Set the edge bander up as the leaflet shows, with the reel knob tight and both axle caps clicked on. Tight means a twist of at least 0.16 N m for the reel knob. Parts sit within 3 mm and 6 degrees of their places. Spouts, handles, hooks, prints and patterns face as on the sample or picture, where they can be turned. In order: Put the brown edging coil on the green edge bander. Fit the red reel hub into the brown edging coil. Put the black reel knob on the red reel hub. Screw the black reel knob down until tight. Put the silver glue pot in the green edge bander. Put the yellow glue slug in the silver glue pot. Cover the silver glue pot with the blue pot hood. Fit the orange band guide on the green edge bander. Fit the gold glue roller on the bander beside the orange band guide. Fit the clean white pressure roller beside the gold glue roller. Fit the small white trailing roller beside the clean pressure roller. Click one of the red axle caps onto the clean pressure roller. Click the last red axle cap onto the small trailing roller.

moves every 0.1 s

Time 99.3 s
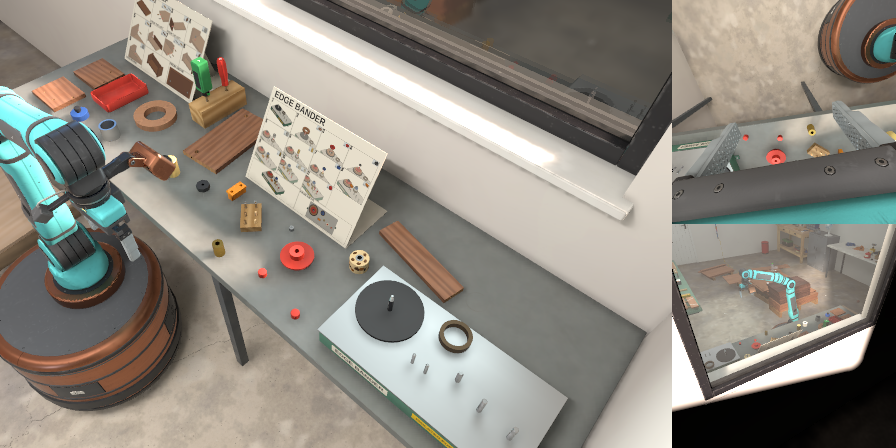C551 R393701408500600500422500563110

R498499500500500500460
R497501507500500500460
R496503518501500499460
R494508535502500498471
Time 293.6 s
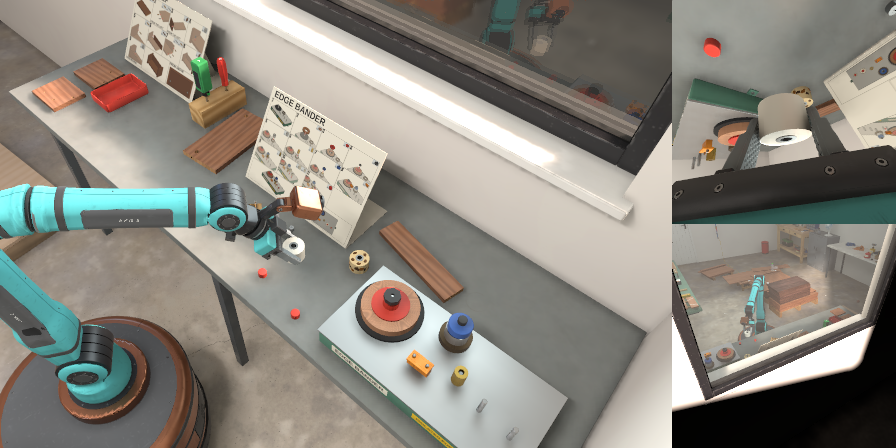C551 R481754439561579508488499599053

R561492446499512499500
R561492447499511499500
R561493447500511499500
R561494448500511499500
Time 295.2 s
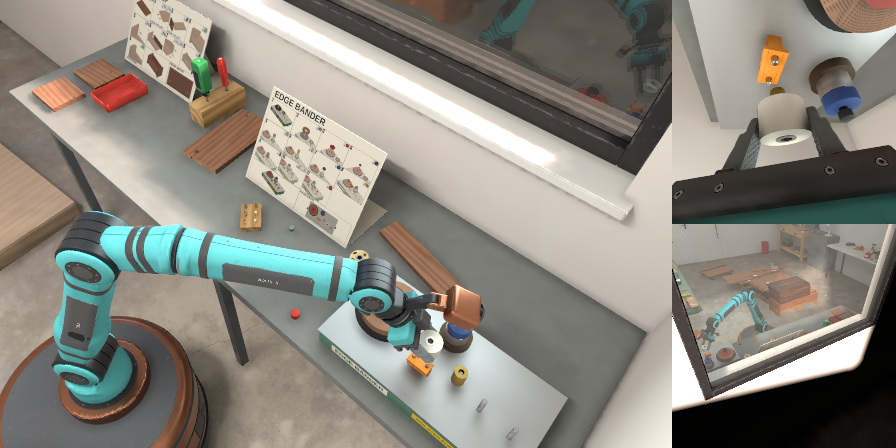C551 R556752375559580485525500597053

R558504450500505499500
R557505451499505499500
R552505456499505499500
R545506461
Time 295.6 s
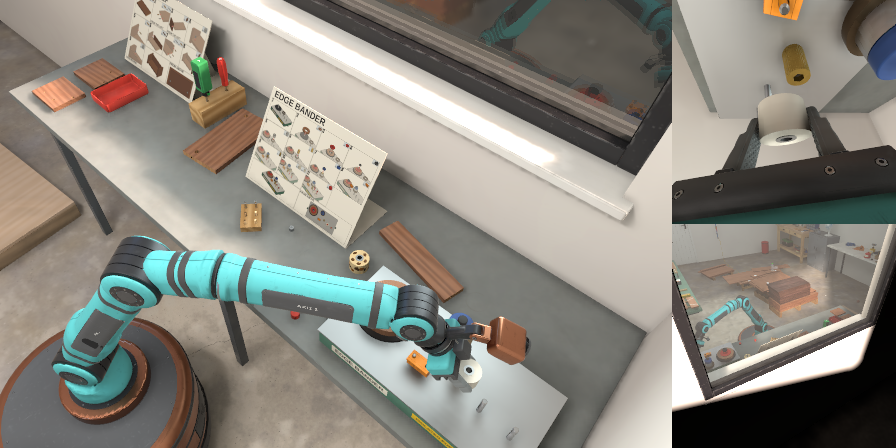C551 R574754360558580482530500595053

R535506469500503499500
R526505477
R515502486
R507500492
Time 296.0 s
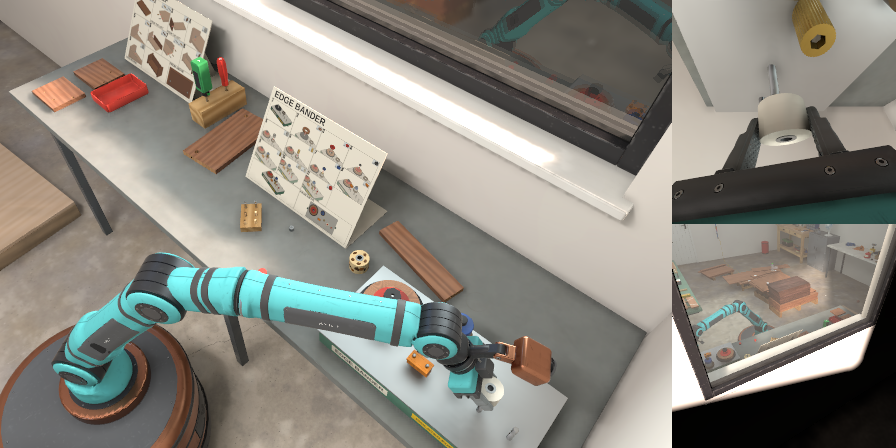C551 R582756353558579481532500595053

hold
hold
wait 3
R497497501
hold
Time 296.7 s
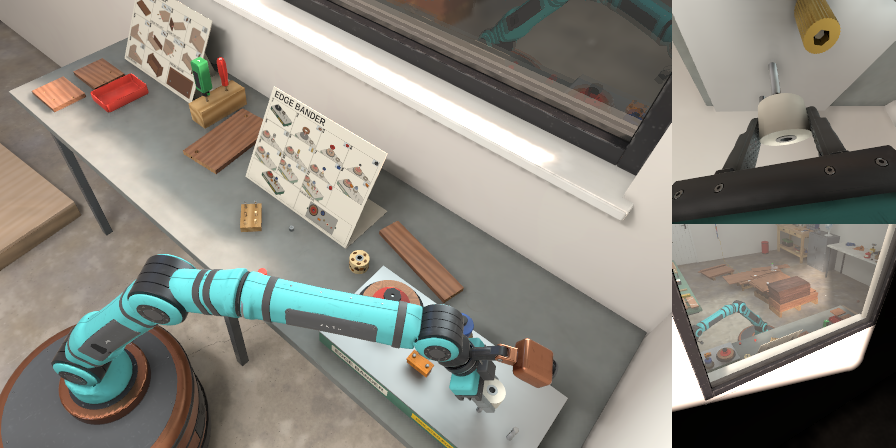C551 R583756352558579481532500595053

hold
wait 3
R498499499
R498499498
R498500497
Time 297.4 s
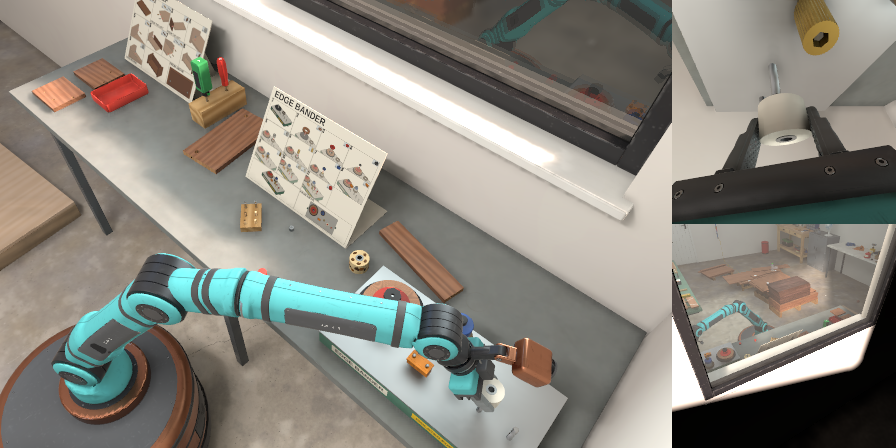C551 R582756352558579481532500595053

R498500497
R498502498
R498504499
R498505499
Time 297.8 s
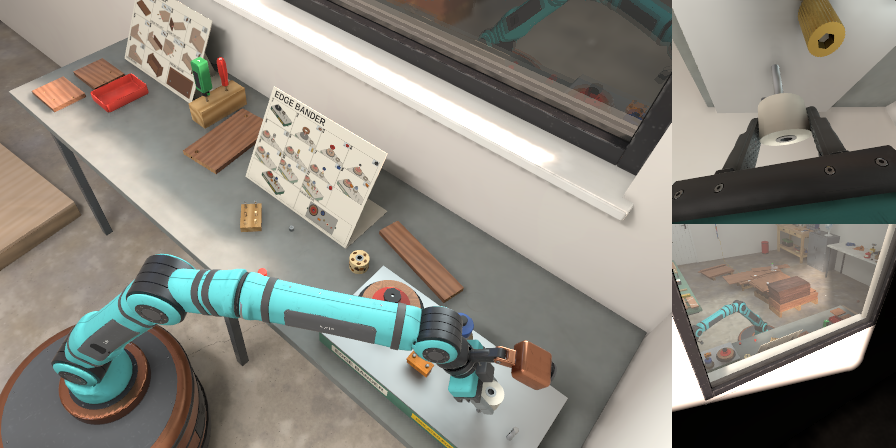C551 R582757351558579481532500595053

R498506499
R498506500
R498506500
R499506500
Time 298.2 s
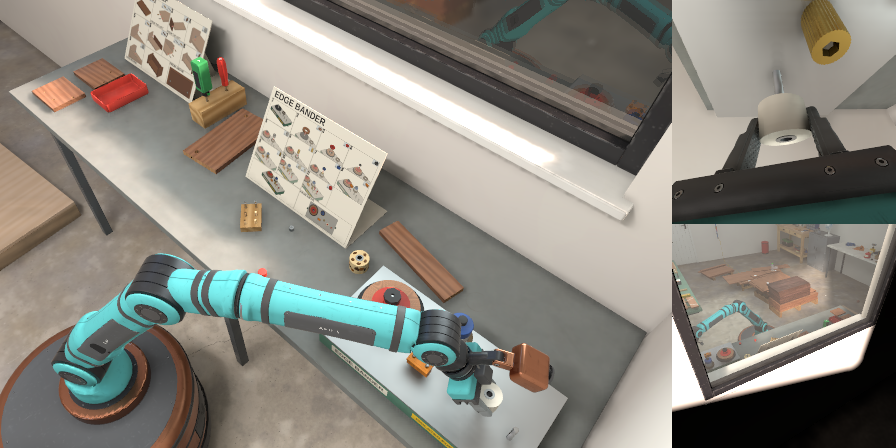C551 R582760351558579481532500595053

R499505500
R499506500
R498506500
R498506500
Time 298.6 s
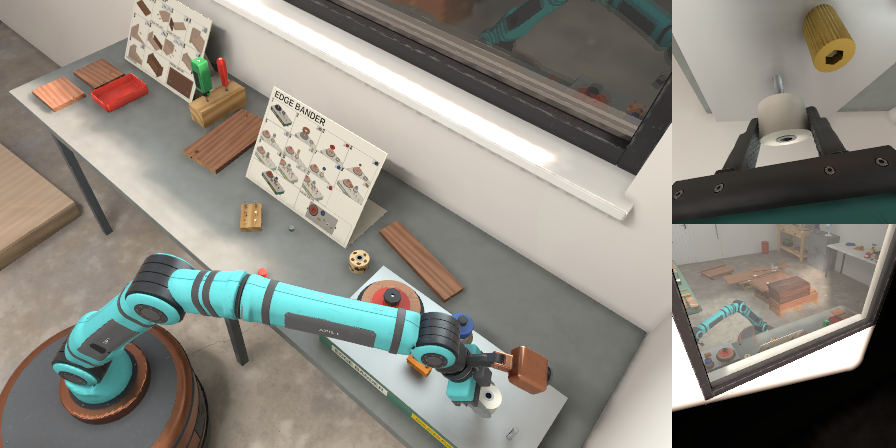C551 R582762351558579481532500595053

R498506500
R499506500
R499505500
R499505500
